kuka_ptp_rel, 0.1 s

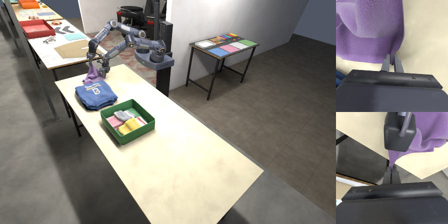R joints -3 66 14 54 -56 63 -102, 692 -169 137, 25 -24 -94, 70 71 0, 3. L joints -13 77 9 61 -32 38 -29, 614 -44 16, 17 -19 -97, -91 -41 -7, 11. Torso joints 576. Base. Camera 1211 1706 1045, -51 -57 -64, -78 62 8

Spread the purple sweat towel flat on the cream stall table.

R: GRIP(2.6)
L: GRIP(10.1)
